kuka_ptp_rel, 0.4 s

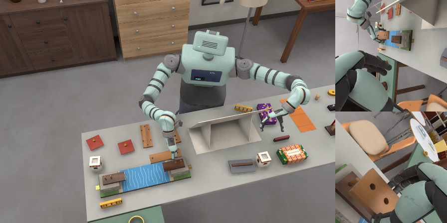R joints 79 40 -27 79 81 -104 47, 689 -162 152, 2 -7 -100, 93 36 -1, 45, tips 13 10 105, 18 67 105, 3 68 106. L joints 97 82 -46 78 -92 97 75, 606 318 334, 53 4 -85, 1 100 6, 81, tips 12 9 104, 18 -87 104, 4 -88 105. Torso joints 141. Base. Camera 1451 -109 1445, -63 -6 -78, -10 99 0

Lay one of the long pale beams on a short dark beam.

R: PTP_REL {A1 0.82, A2 -3.78, A3 -1.83, A4 -4.93, A5 -4.63, A6 3.99, A7 -1.65}
R: GRIP(29.5)
R: SET_thumb({thumb_x 1.0, thumb_y 0.4, thumb_z -0.1})
R: SET_index({index_x -0.7, index_y -1.0, index_z -0.1})
L: PTP_REL {A1 -0.02, A2 0.04, A3 0.03, A4 0.06, A5 0.02, A6 -0.01, A7 0.02}
